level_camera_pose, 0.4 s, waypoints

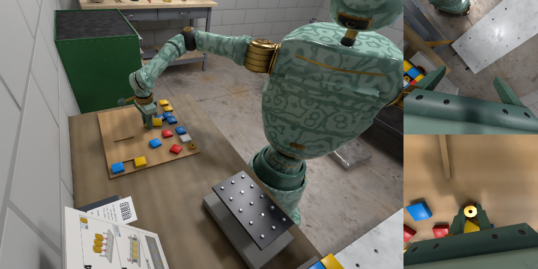R -190 599 713, 0 100 0, -60 1 80, 26. L 612 368 142, 0 100 0, 92 0 -40, 110. Base. Camera 625, 5 67 74, 100 -7 0
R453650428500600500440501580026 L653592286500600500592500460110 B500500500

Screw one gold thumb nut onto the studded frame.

R453647428500600500441501581000
